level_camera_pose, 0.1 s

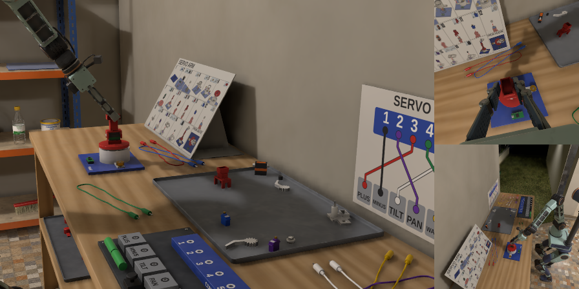R -340 369 1789, 57 79 23, 37 0 -93, 36. Base. Camera 540, 0 25 97, 100 -1 0
R415592697557579523537500407036 B500500500

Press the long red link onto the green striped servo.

R415592697557579523537500407037
